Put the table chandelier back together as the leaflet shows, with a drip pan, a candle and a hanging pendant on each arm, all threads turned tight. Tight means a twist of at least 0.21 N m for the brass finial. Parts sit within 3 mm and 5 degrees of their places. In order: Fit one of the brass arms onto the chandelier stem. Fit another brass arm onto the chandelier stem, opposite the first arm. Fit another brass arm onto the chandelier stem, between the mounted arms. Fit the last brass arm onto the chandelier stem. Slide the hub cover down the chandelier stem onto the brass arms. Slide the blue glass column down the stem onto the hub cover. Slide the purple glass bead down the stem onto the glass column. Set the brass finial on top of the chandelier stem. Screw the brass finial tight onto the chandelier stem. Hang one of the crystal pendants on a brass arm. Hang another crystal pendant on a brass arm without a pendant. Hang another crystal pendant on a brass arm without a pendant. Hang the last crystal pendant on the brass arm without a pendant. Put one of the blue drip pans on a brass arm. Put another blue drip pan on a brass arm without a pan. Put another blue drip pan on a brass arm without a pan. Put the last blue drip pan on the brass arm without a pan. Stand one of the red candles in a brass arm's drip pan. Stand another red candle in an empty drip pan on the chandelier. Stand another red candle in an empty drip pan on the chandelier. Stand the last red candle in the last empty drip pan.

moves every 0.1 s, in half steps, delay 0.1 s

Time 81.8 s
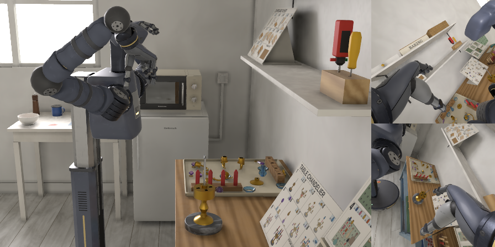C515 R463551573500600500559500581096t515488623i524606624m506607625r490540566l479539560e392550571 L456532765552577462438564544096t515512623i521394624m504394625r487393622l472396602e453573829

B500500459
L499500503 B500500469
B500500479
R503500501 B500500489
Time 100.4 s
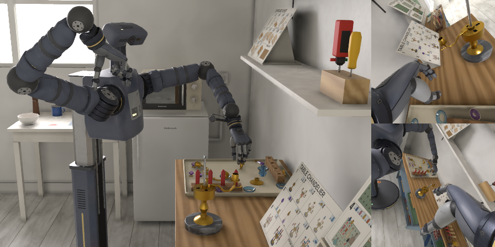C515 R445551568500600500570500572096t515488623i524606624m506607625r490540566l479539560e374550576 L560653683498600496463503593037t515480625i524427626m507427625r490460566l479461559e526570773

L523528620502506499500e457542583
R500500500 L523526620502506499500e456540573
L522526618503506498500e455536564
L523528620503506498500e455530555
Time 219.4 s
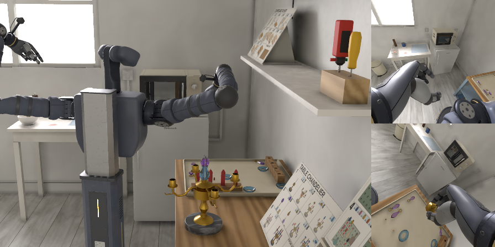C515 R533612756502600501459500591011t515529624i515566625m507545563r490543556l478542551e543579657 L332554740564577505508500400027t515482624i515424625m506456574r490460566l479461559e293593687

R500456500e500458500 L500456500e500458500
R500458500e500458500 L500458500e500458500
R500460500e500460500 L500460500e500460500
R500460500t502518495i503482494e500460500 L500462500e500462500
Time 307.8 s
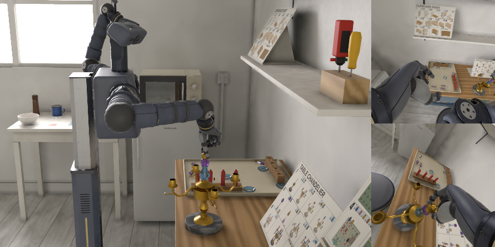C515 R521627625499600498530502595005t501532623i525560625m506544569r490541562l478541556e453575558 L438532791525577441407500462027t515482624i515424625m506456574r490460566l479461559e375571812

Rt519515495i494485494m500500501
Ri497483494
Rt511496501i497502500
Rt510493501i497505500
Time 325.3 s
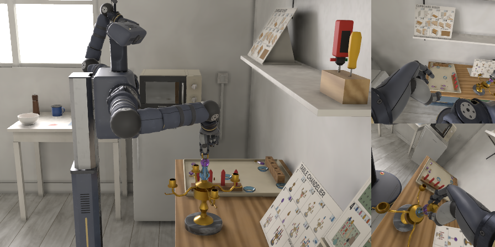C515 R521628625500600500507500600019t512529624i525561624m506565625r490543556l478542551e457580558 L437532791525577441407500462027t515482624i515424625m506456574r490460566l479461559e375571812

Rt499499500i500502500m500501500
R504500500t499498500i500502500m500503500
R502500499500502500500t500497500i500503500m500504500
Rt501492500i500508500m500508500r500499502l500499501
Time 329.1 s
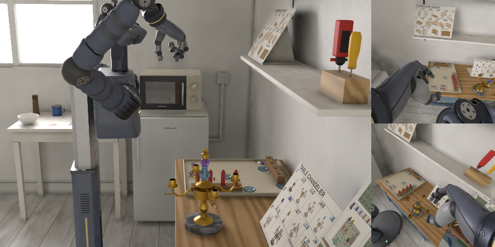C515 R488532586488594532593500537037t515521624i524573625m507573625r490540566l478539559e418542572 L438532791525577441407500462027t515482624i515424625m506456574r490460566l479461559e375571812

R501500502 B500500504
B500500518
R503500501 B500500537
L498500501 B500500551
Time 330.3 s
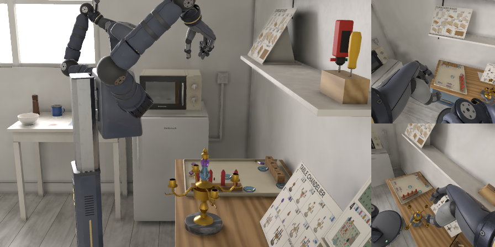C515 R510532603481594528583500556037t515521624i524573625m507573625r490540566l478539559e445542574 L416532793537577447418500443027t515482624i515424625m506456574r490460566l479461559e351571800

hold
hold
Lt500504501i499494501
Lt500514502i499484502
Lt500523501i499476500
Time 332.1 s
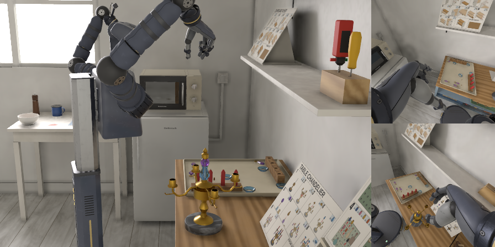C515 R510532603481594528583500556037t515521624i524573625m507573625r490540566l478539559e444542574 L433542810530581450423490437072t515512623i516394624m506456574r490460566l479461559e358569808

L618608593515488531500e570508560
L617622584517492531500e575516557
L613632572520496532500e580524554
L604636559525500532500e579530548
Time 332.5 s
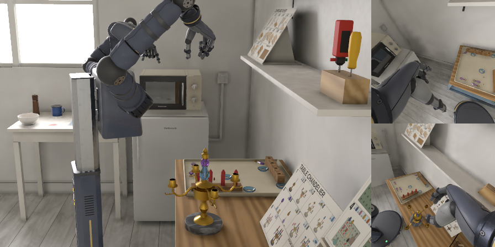C515 R510532603481594528583500556037t515521624i524573625m507573625r490540566l478539559e444542574 L461570832509592462432478431072t515512623i516394624m506456574r490460566l479461559e378572824

L592634543525504529500
L579624527525506525500
L566610516522508520500
L552592508519508514500
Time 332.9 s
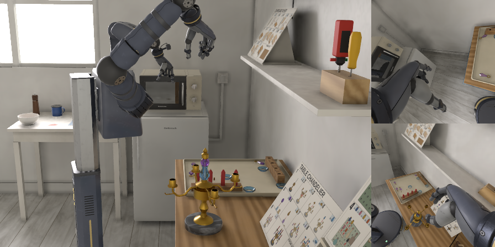C515 R510532603481594528583500556037t515521624i524573625m507573625r490540566l478539559e444542574 L478598839488597478433476430072t515512623i516394624m506456574r490460566l479461559e393579831

L539570501517508511500
L525544500511506508500
L511522499
hold
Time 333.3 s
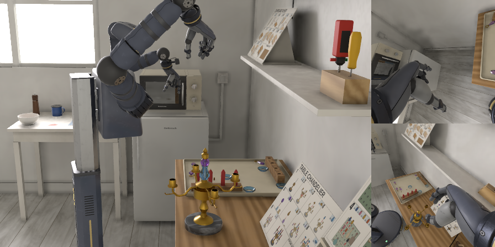C515 R510532603481594528583500556037t515521624i524573625m507573625r490540566l478539559e444542574 L484608840482597487431477431072t515512623i516394624m506456574r490460566l479461559e399583833

L497500499502500499500
L500498500
hold
L503502501
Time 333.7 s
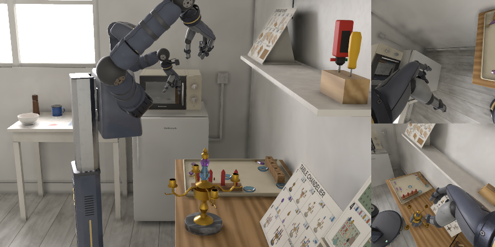C515 R510532603481594528583500556037t515521624i524573625m507573625r490540566l478539559e444542574 L484609840482598487431478431072t515512623i516394624m506456574r490460566l479461559e399583833

L506512499503502501500
L515532498507506505500
L527554494512510509500
L539576488516514512500
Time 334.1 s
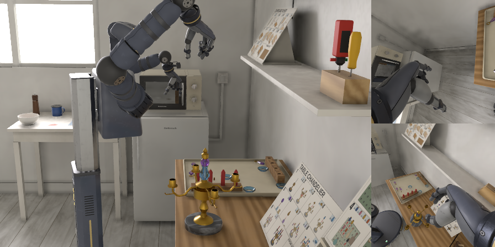C515 R510532603481594528583500556037t515521624i524573625m507573625r490540566l478539559e444542574 L486614840479597492429479432072t515512623i516394624m506456574r490460566l479461559e401585833

L548594480520520512500
L554610465523526512500
L557616450524530510500
L555620435526536506500
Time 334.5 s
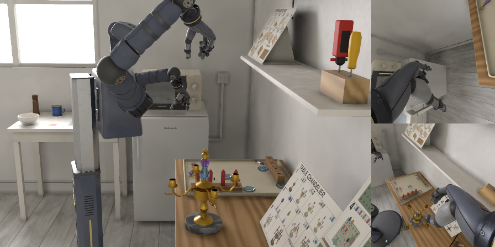C515 R510532603481594528583500556037t515521624i524573625m507573625r490540566l478539559e444542574 L496635834470595511421482442072t515512623i516394624m506456574r490460566l479461559e412595834

L552618416525540504500
L548610400523542501500
L543598387520544496500
L535584382517544493500
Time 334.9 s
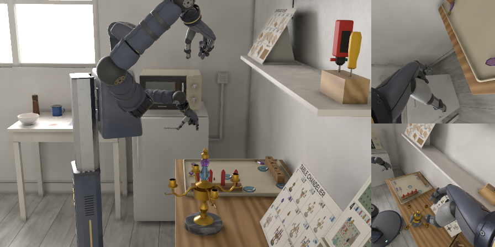C515 R510532603481594528583500556037t515521624i524573625m507573625r490540566l478539559e444542574 L508660816475590536407488466072t515512623i516394624m506456574r490460566l479461559e424611829

L526568382513540490500
L518552392509534491500
L511536409504528491500e514550467
L507522430502520492500
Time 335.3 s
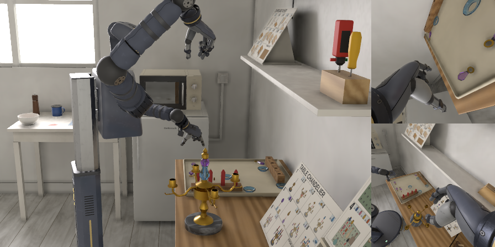C515 R510532603481594528583500556037t515521624i524573625m507573625r490540566l478539559e444542574 L514674792493587549400496493072t515512623i516394624m506456574r490460566l479461559e432625821

L504512457502512495500
L501506481
L500502496499502498500
hold
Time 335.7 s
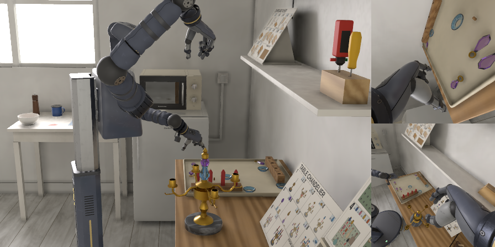C515 R510532603481594528583500556037t515521624i524573625m507573625r490540566l478539559e444542574 L515676783500587550400500501072t515512623i516394624m506456574r490460566l479461559e434630817

hold
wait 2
L498500501
L497500504
hold
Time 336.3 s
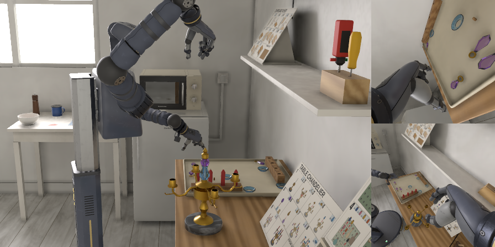C515 R510532603481594528583500556037t515521624i524573625m507573625r490540566l478539559e444542574 L515676784501587550400500501072t515512623i516394624m506456574r490460566l479461559e433630817

hold
L499520498t500499500i500505501
L499542498t499490501i499515501
L499564498t499486501i499516498
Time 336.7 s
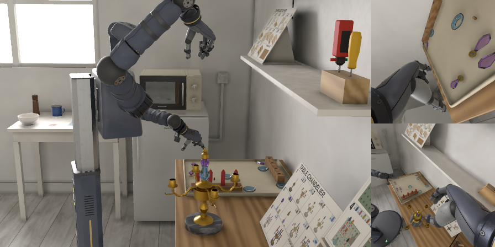C515 R510532603481594528583500556037t515521624i524573625m507573625r490540566l478539559e444542574 L515678784501587550400500501071t516512623i516396624m506456574r490460566l479461559e433631817

L500574500t500486499i500514493
L499566498t500488493i501514483
L500544500t500487486i501511486
L500522500t501489484i501510490
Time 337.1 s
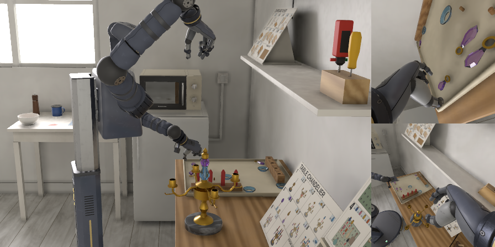C515 R510532603481594528583500556037t515521624i524573625m507573625r490540566l478539559e444542574 L515694784500587550400500501040t515493621i516420613m506456574r490460566l479461559e431636813

Lt501489488i501509497
Lt502488494i501506499
Lt501490498i501505500
Lt501491500i501505500
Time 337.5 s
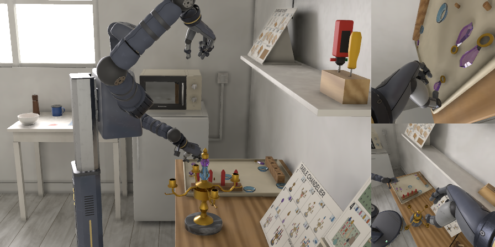C515 R510532603481594528583500556037t515521624i524573625m507573625r490540566l478539559e444542574 L515695784500587550400500501022t516480607i517430607m506456574r490460566l479461559e431637813

Lt499501500i500504499m500500499r500500499
Lt500504500i500503500m500501500r500500501
Lt501500500r500500501
Lt501497500m500500501r500500501
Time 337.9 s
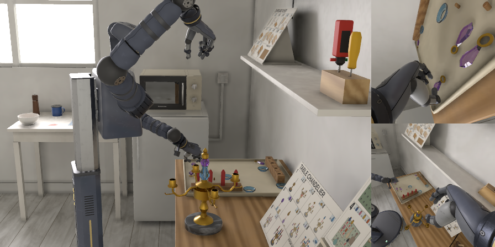C515 R510532603481594528583500556037t515521624i524573625m507573625r490540566l478539559e444542574 L515695784501587550400500501016t517476606i517434607m506456574r490460566l479461559e431636813

Lt500496500
L498504501t500496499i501504499m500500499r500500499
L499518503501498502500t499500500i500500501m500500499e505500497
L499530503t500499500i500499500m499500500
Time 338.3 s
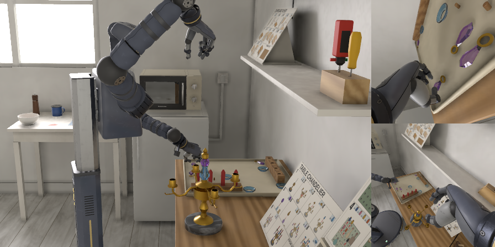C515 R510532603481594528583500556037t515521624i524573625m507573625r490540566l478539559e444542574 L514696784500587550400500501010t517472606i518436607m506457574r490460566l479461559e431637813

L501526502m500500501
L500518500
L500510500
hold
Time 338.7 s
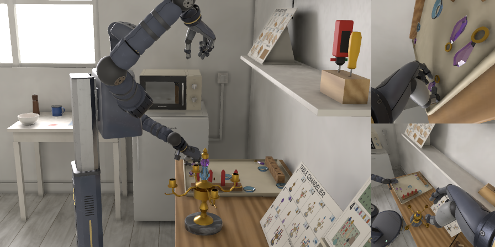C515 R510532603481594528583500556037t515521624i524573625m507573625r490540566l478539559e444542574 L515701784499586550400499500011t517472606i518434608m506457574r490460566l479461559e431638812

hold
Lt501499500i500501500
Lt501496500i501505500
Li500505500
Lt500497500i500505500
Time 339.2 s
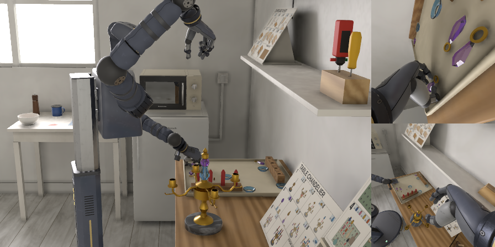C515 R510532603481594528583500556037t515521624i524573625m507573625r490540566l478539559e444542574 L515701784499587550400499500007t518469606i518437608m506457574r490460566l479461559e431638812

Lt500498500i500505500
Li501505500
Lt500498500i501505500
Lt500501499i500501499m500500499
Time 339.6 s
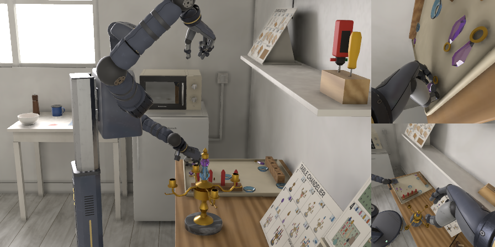C515 R510532603481594528583500556037t515521624i524573625m507573625r490540566l478539559e444542574 L515701784499587550400499500003t518467606i518441608m506457574r490460566l479461559e431638812

L498502501t500499498i500501498m500500497r500500498l500500498
Li500500499r500500497
Lt500497499i500502500m500500497l501500497
Lt500498500m500500497r500500497
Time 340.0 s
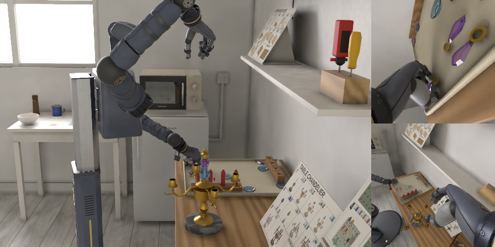C515 R510532603481594528583500556037t515521624i524573625m507573625r490540566l478539559e444542574 L514701784499587550400499500002t518467605i518442607m507457572r490460564l478461558e431638812

L501502502m500500497r500499498l500499498
Lr500499498
Lt500498499
hold
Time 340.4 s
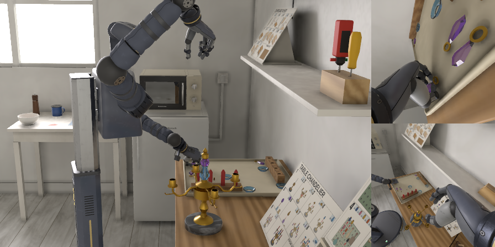C515 R510532603481594528583500556037t515521624i524573625m507573625r490540566l478539559e444542574 L515701784500587550400499500001t518466606i519443607m507457569r490459561l478460555e431638812

hold
hold
Lt500497499i500502500m500499499r500499499
Ll501500499
Lm500499498r500499498
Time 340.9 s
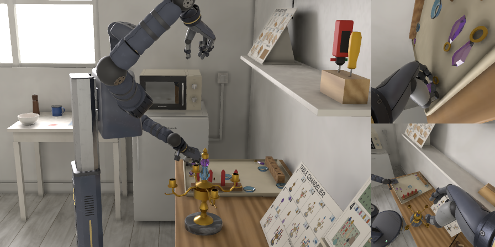C515 R510532603481594528583500556037t515521624i524573625m507573625r490540566l478539559e444542574 L515701784500587550400500500001t518466606i519443607m507456568r490459561l478460555e431638812

Li501503499
Ll500500499
L500500500
L500486500
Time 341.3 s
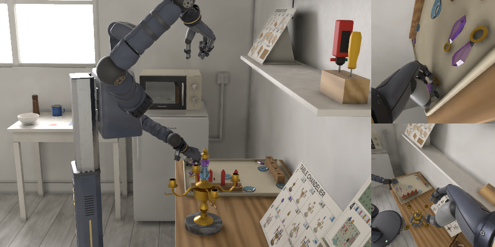C515 R510532603481594528583500556037t515521624i524573625m507573625r490540566l478539559e444542574 L515701784500587550400500500001t517466606i519443607m507456567r490458559l479460554e431638812

L498468501i500502500
L499450487496500500500
L498440463488498500500t501497499m500501501r500500501l500500501
L498444435479498500500
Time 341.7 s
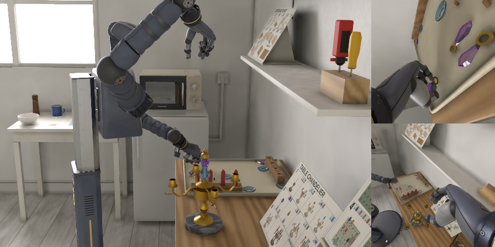C515 R510532603481594528583500556037t515521624i524573625m507573625r490540566l478539559e444542574 L514693782499588548400499500001t517466606i519443608m507456567r490458559l479460554e432636813

L500456409470496500500e526512481
L499462395464496502500
L499464391463496502500
L496464390463496502500
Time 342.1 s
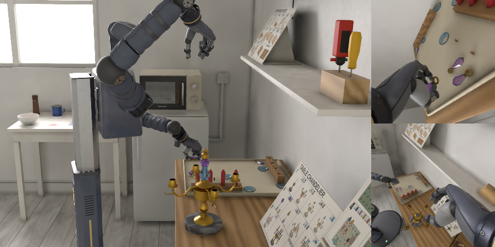C515 R510532603481594528583500556037t515521624i524573625m507573625r490540566l478539559e444542574 L514685764499596529400499498001t518466607i519443608m507457567r490458560l478460554e436639809

L496464390462496501500
L496464390463496500500
L498464389463496500500e528528448
L498466389462496501500
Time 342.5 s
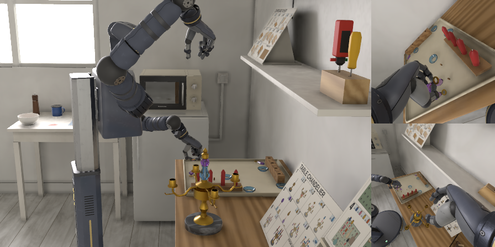C515 R510532603481594528583500556037t515521624i524573625m507573625r490540566l478539559e444542574 L513676735497600498400497495001t518466607i519443608m507457567r490458560l478460554e442647796

L496466390463496500500
L496466390463496500500
L496466390462496498500
L496466390462496498500e506524433
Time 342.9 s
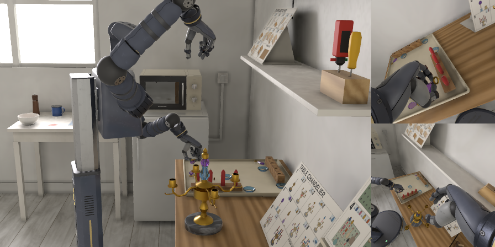C515 R510532603481594528583500556037t515521624i524573625m507573625r490540566l478539559e444542574 L513669712498596473400496493001t518466607i519443608m507457567r490458560l478460554e445652785

L496468390462496498500e503522432
L497468392462496498500e497522429
L497468392462496498500e492520427
L495482400467496498500e484518434
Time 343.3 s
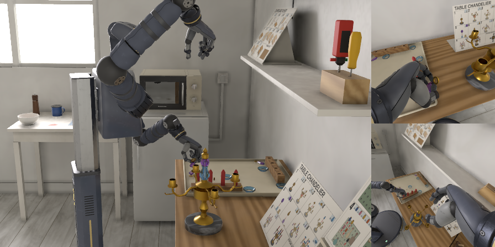C515 R510532603481594528583500556037t515521624i524573625m507573625r490540566l478539559e444542574 L512661687500585447401494491001t518466607i519443608m507457567r490458560l478460554e446658769

L495502413471496498500e474516446
L497524437477498496500e470512466
L498544464486498499500t500496498i500503499e468510488
L499550487493498499500
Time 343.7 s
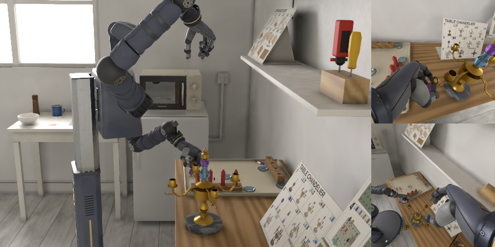C515 R510532603481594528583500556037t515521624i524573625m507573625r490540566l478539559e444542574 L511661667502571430401494490001t518466607i519443608m507457567r490458560l478460554e442661757

L499544498
L498528501t500497499
hold
hold
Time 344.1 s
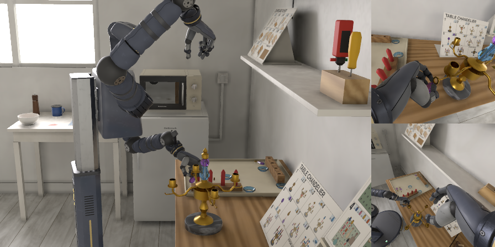C515 R510532603481594528583500556037t515521624i524573625m507573625r490540566l478539559e444542574 L511669665503569428401494490000t518465606i518443608m507457567r490458560l478460554e437662757

L501500502r500501500
hold
hold
L502496499
L503492496
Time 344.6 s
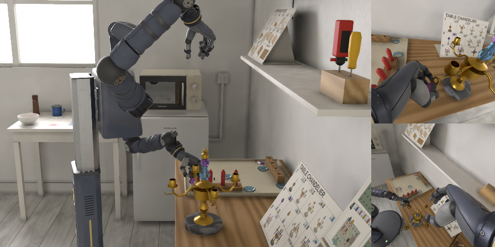C515 R510532603481594528583500556037t515521624i524573625m507573625r490540566l478539559e444542574 L511670665503569428401494490000t518465607i518444608m507457567r490459560l478460554e437662757

L504496491
L504504486
L504510486497500499500
L501508490493502499500
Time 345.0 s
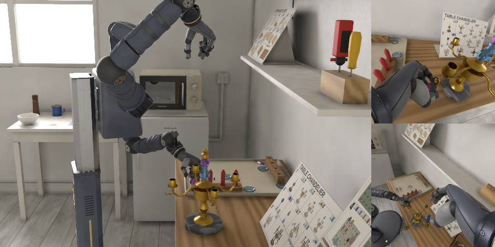C515 R510532603481594528583500556037t515521624i524573625m507573625r490540566l478539559e444542574 L512670663503569427401494490000t518465607i518444608m507457567r490459560l478460554e438662756

L502506495489502497500
L503504496486502496500
L502502495485502497500
L502502495484500495500
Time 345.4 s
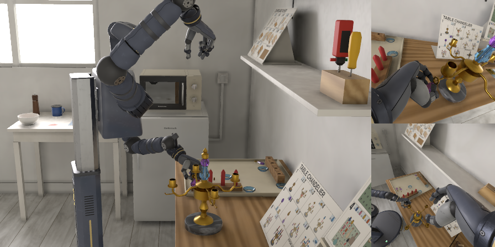C515 R510532603481594528583500556037t515521624i524573625m507573625r490540566l478539559e444542574 L513671661503561421400495492000t518465607i518444608m507457567r490459560l478460554e436662757

L500502496484500495500
L500502496485502497500
L503504496485502497500
L503504496485502497500
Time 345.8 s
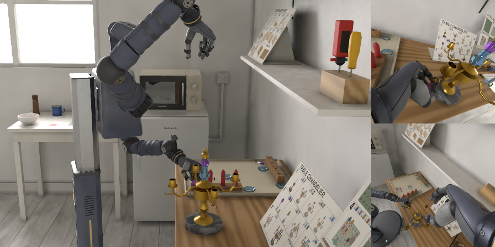C515 R510532603481594528583500556037t515521624i524573625m507573625r490540566l478539559e444542574 L513671659504551414400497494000t518465607i518444608m507457567r490459560l478460554e434663758

L502504495484502495500
L502504495484502495500
L500502496485500497500
L501502497487500498500
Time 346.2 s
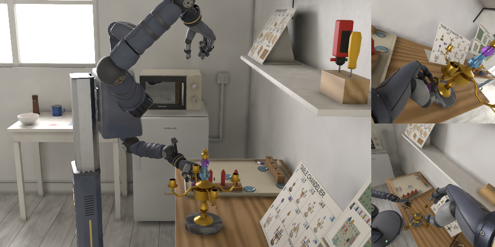C515 R510532603481594528583500556037t515521624i524573625m507573625r490540566l478539559e444542574 L514671658504541409400499495000t518465607i518444608m507457567r490459560l478460554e433663759

L501502497
hold
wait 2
Lt500498499i500501499
Lt499500500i500501500
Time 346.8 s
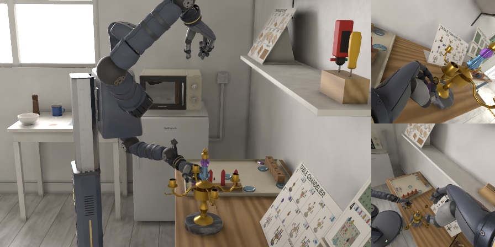C515 R510532603481594528583500556037t515521624i524573625m507573625r490540566l478539559e444542574 L514671657504537407400500495000t518465607i518444608m507457567r490459560l478460554e433663760

Lt500502500i500498500
Lt500503500i499497500
Lt501504500i500496500
Lt500507500i499491500m500500502r500500502l500500501
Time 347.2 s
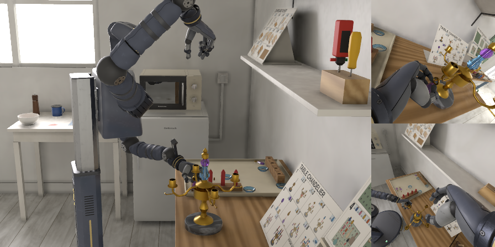C515 R510532603481594528583500556037t515521624i524573625m507573625r490540566l478539559e444542574 L514671657504537407400500495003t518468607i518441608m507457567r490459560l478460554e433663760

Lt500505500m500500504r500501503l500500502
Lm500500505r500501504
Lm500500504l500500502
Lm500500503r500500502
